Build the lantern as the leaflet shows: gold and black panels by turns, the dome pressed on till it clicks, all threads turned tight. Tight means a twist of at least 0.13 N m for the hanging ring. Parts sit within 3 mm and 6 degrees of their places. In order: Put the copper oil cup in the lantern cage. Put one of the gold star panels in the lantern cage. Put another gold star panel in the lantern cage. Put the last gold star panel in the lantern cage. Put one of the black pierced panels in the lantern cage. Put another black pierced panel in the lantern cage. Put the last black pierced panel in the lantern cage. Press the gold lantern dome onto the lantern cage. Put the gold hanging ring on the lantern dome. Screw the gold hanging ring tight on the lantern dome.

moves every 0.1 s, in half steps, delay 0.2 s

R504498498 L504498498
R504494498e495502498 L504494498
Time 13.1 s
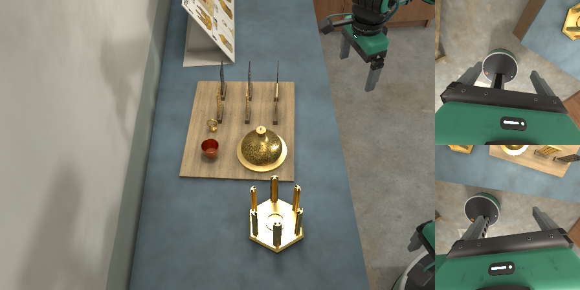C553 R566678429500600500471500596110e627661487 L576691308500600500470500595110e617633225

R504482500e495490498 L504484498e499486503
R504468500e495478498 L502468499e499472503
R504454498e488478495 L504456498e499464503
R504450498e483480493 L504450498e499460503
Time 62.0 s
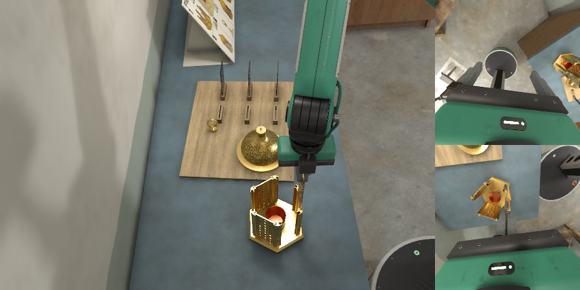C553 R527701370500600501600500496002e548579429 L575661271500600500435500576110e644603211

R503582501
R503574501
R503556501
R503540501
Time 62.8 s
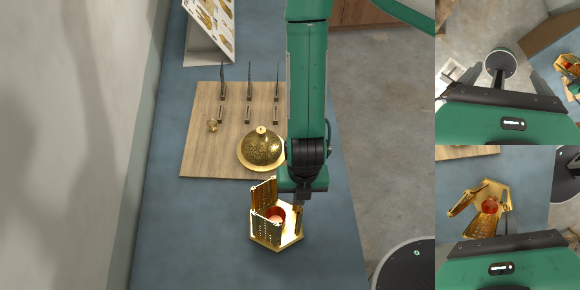C553 R527727370500600500600500496002e535594420 L574661271500600500435500576110e644603211

hold
hold
hold
hold
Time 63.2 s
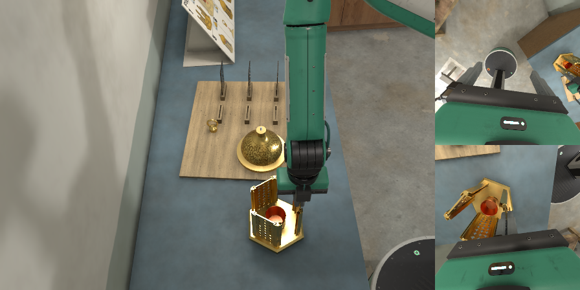C553 R527728370500600500600500496002e534595420 L574661271500600500435500576110e644603211

hold
hold
hold
R504472498
R503448501e521462510
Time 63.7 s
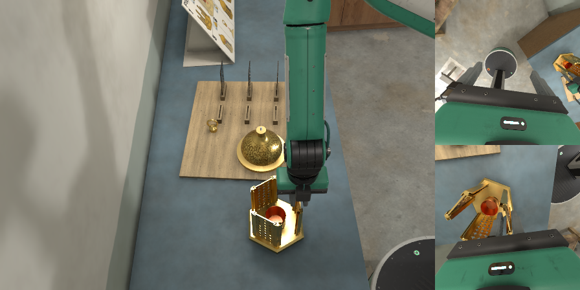C553 R527728370500600500600500496020e534595420 L574661271500600500435500576110e644603211

R504430509
R505428522
R504436547500502500500
R500452576
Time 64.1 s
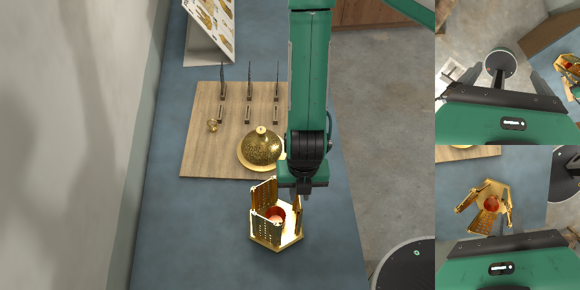C553 R527717371500600500600500496020e542585426 L574661271500600500435500576110e644603211

R501470596e558466549
R501484605503502501500e554470540
R500494607503502501500e547478537
R498500608e542486535
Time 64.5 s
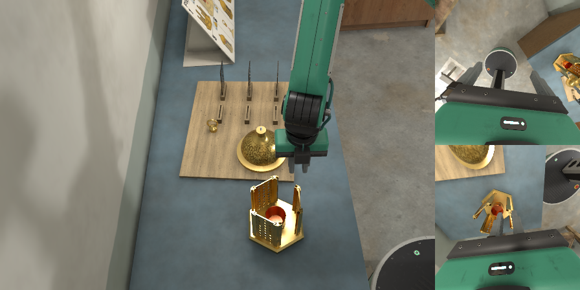C553 R527708388500600500600500495020e555577438 L574661271500600500435500576110e644603211

R499506610502502499500
R500508612502504499500
R500508612
R501506609501502502500
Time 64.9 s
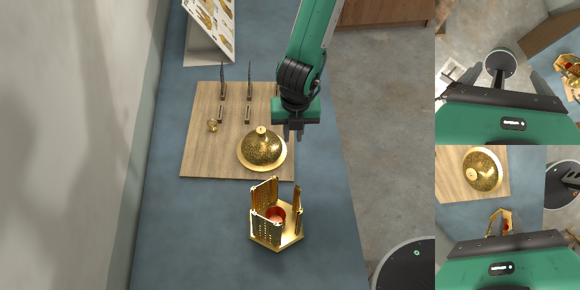C553 R526708408500600500600500494020e563575444 L574661271500600500435500576110e645603210

R501506609501502502500
R500506607
R498506608502502499500
R498506608502504499500
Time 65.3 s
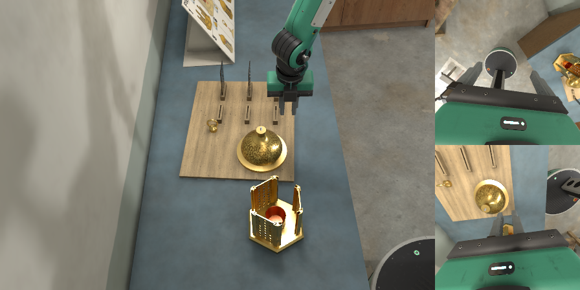C553 R526710432499600500600501491020e572576452 L574661271500600500435500576110e645603210

R498506608
R499506610501502502500
R501504609501502502500
R500504607
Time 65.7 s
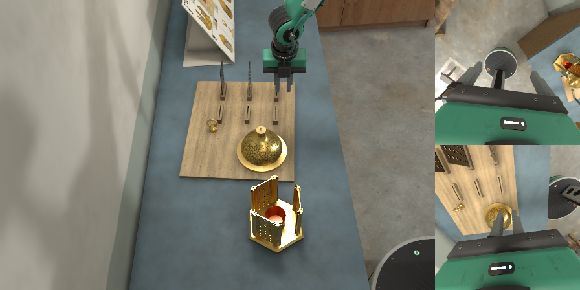C553 R525712455500600500599500489020e579581460 L574661271500600500435500576110e645603210

R499506601502502499500
R500510589
R500512567
R501514542
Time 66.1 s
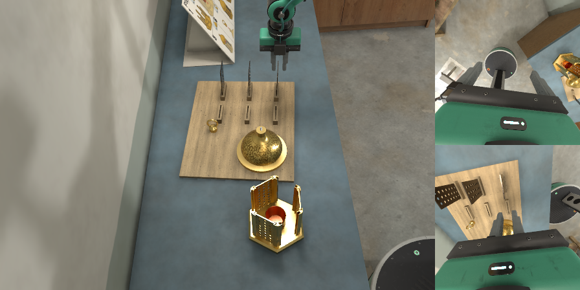C553 R525714478499600500599501488020e584588467 L575661271500600500435500576110e645603210

R504514521
R504514507
R503510501501502502500
R502506499
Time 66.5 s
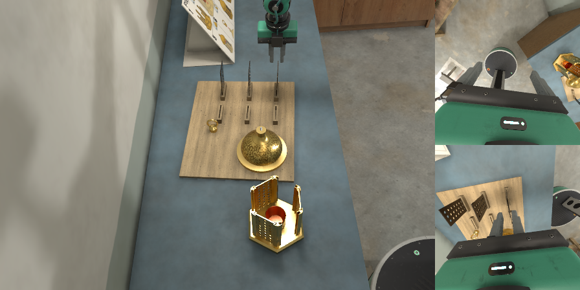C553 R525717489500600500599500488020e584594469 L574661271500600500435500576110e645603210

R502502499
R504500498
hold
R503498501
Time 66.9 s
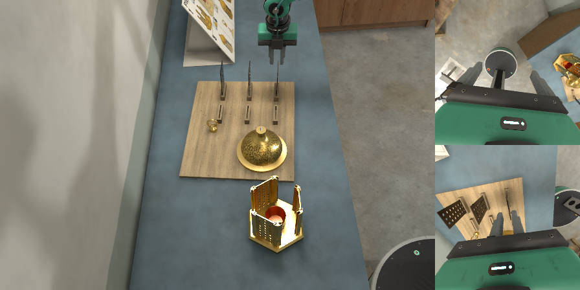C553 R525719489499600500599501487020e583594469 L574661271500600500435500576110e645603210

R503498501
hold
R504500498
R503514501
R505530502
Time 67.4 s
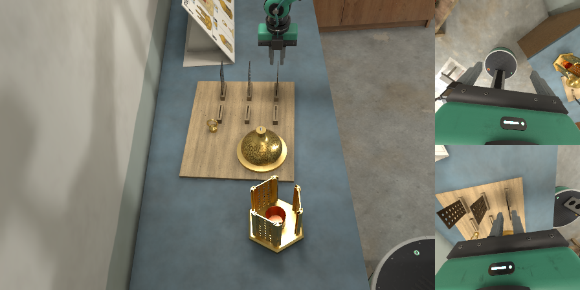C553 R525719489499600500599501487020e583594469 L574661271500600500435500576110e645603210

R505536502
R502532499
R503524501
R504516498
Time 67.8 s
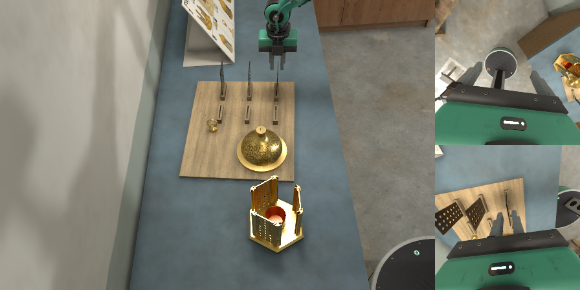C553 R525726489499600500599501487020e581598470 L574661271500600500435500576110e645603210

R504506500
hold
hold
R502498499500500500480
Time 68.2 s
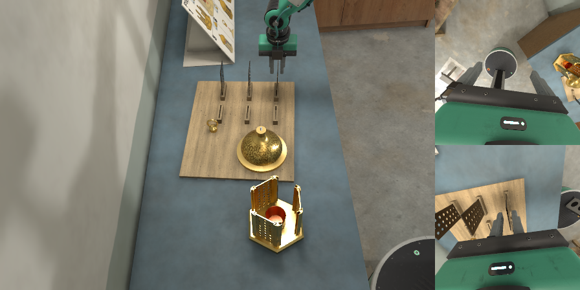C553 R525729489499600500599501487020e579600470 L574661271500600500435500576110e645603210

hold
hold
hold
hold
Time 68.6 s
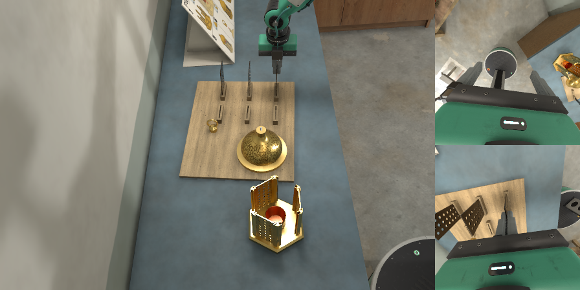C553 R525729489499600500599501487002e579601470 L574661271500600500435500576110e645603210

hold
R503476501
R502454499
R498434492500504500500
R492424479501508502500
R478426457500512500500
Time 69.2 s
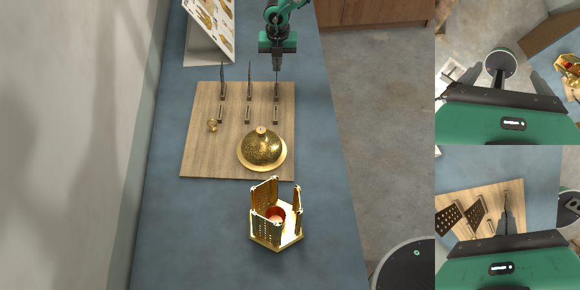C553 R525723489500600500599500487002e582595469 L574661271500600500435500576110e645603210

R465434439500516500500
R455448424500516500500
R452460417498516501500
R450468413498518501500
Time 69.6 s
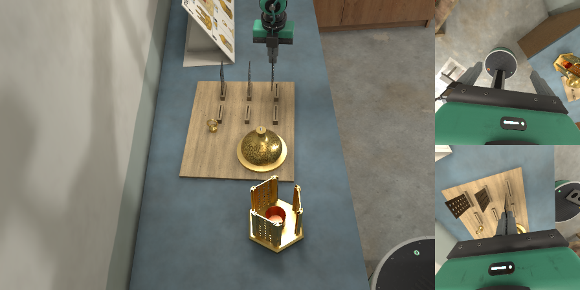C553 R520710481500600501598501478002e582588466 L575661271500600500435500576110e645603210

R450474413498520501500
R448478410500520500500
R448480410500520500500
R452482410498520501500
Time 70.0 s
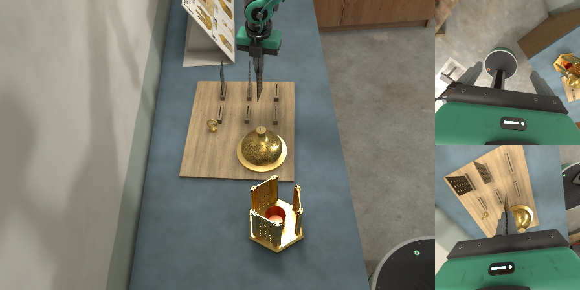C553 R508703463500600500594501466002e576584460 L574661271500600500435500576110e645603210

R456482408498520501500
R463478404501520502500
R472478400501520502500
R485478398498520501500
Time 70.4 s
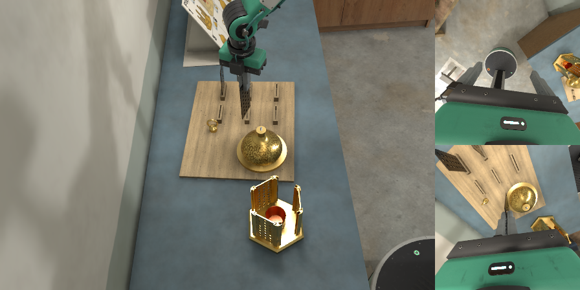C553 R496699440500600501587500451002e565584452 L574661271500600500435500576110e645603210

R497478396498522501500
R510476399498520501500
R520476398500520500500
R533478401500520500500
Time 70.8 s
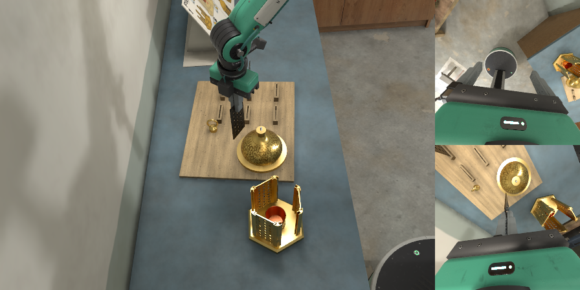C553 R492696421500600501579501439002e560582447 L574661271500600500435500576110e645603210

R542480401498520501500
R548480404498520501500
R552478407500520500500
R553478409500520500500
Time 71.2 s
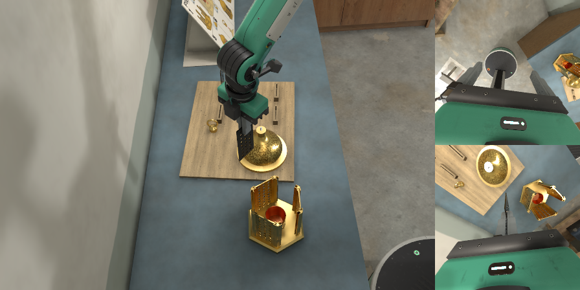C553 R498692400499600501570501428002e557575438 L574661271500600500435500576110e645603210

R553480406497518499500e489478452
R552482407497518499500e487492466
R551484410500516500500e480508479
R548490418500514500500e473520487
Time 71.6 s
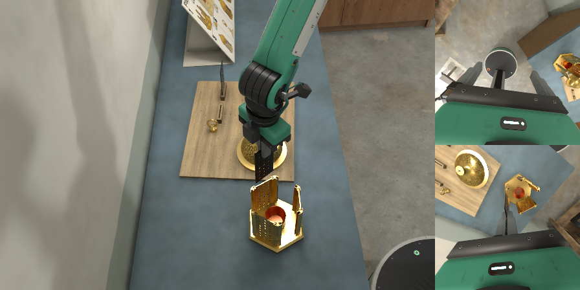C553 R510688377500600501557501418002e555567424 L574661271500600500435500576110e644603211

R540500428498512501500e471518479
R529510450497510499500e472522480
R519518470499506498500e473528491
R510520488500504500500e476526496
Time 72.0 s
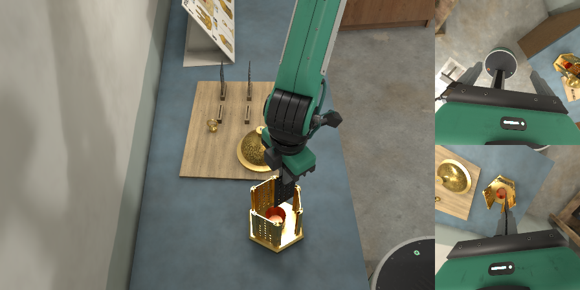C553 R518687361499600501550502413002e551569421 L574661271500600500435500576110e644603211

R504518498e484516495
R503510501e489508492
R504506500e492506493
R504502500e495504494
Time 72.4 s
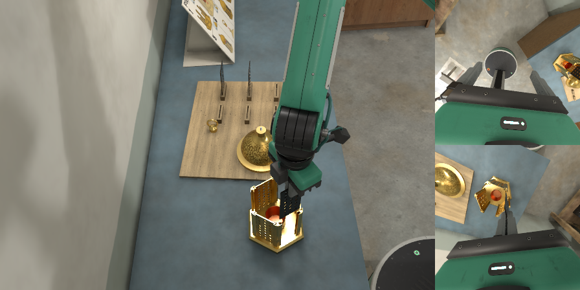C553 R519692358500600501547501412002e547573420 L574661271500600500435500576110e644603211

Re496504496
hold
hold
hold
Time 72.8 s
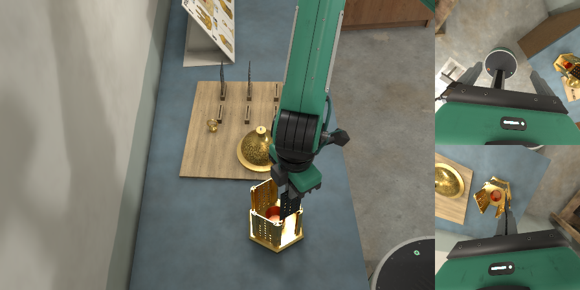C553 R520693358500600501547501412002e546574419 L574661271500600500435500576110e645603211

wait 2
R504502498
R504506498
R502508499
R503508501
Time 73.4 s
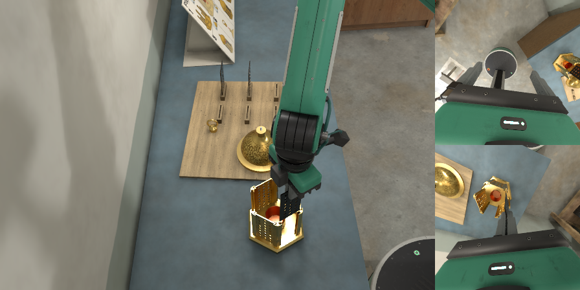C553 R520694357500600501547501412002e546574419 L574661271500600500435500576110e644603211

R504508500
R504508500498500501500
R502506499
R503506501
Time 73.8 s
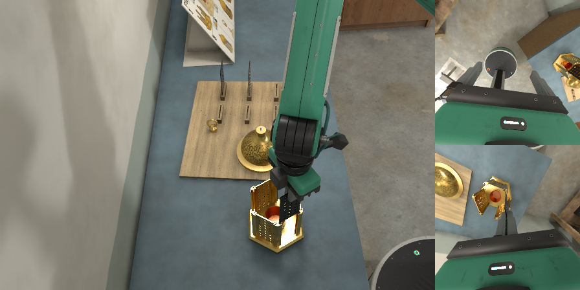C553 R519696357500600501547501412002e545575418 L574661271500600500435500576110e644603211

R503504501
hold
hold
hold
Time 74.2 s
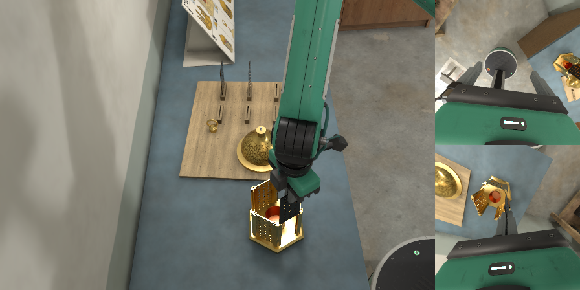C553 R519698358500600501547500412002e544576417 L574661271500600500435500576110e644603211

R504518498
R504542498
R502566499
R502580499
R503584501500500500500
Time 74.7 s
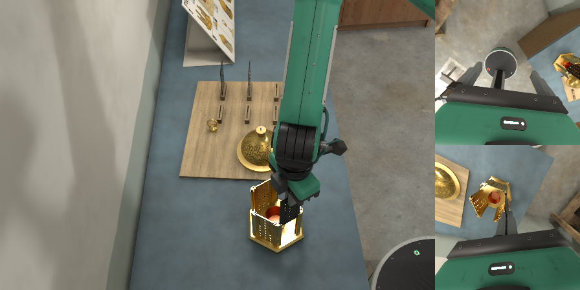C553 R520704357500600501547501412002e540579413 L575661271500600500435500576110e644603211

R503574501
R503556501e471546479
R502538499e479544504
R503524501
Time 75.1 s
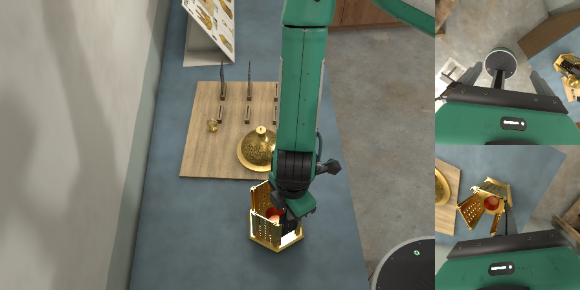C553 R520722357500600501547501412002e532589405 L574661271500600500435500576110e644603211

R501518502500500500518
R502508499
R504502500
R504498500
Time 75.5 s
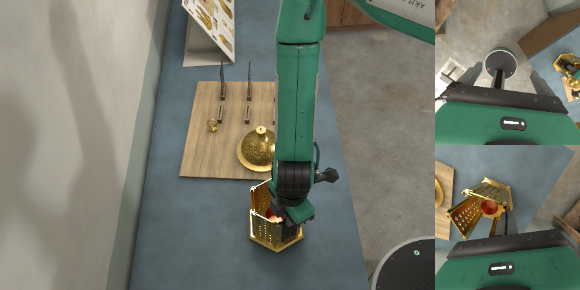C553 R519728357500600501547500412020e530593405 L574661271500600500435500576110e644603211

hold
hold
hold
hold
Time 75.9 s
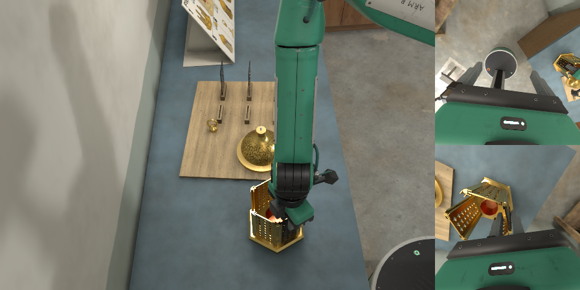C553 R519728357500600501547501412020e530593405 L574661271500600500435500576110e644603211

R504474500
R503450501
R504440507500498500500
R503444519500494500500
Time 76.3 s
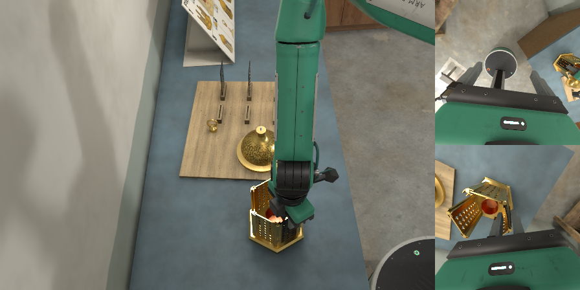C553 R519725357500600501547500412020e531592406 L574661271500600500435500576110e644603211

R497454544500490500500
R491464572500486500500
R490476592500482500500
R490486601501480502500e545500580
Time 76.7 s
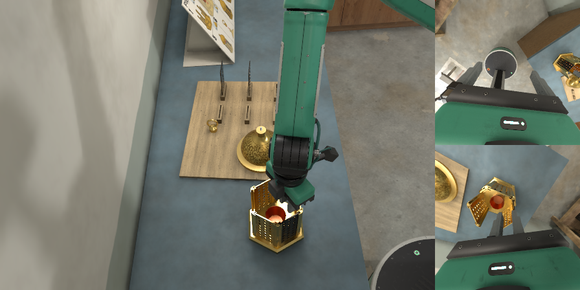C553 R518713366500600500553500415020e539587423 L574661271500600500435500576110e644603211

R492492605503480501500e544498565
R491496603503480501500e541496555
R489498604502480499500e539494547
R488498605500478500500
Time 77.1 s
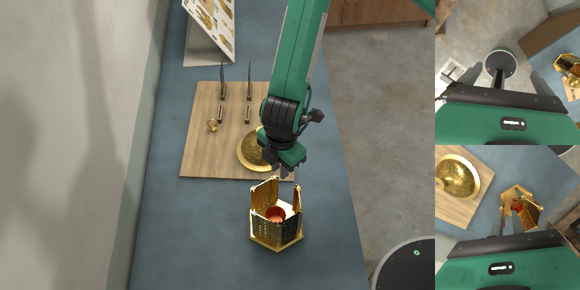C553 R516711388500600500565500424020e550586439 L574661271500600500435500576110e645603211

R489498606501478502500
R489498606503478501500
R489496606503476501500
R489496604500476500500
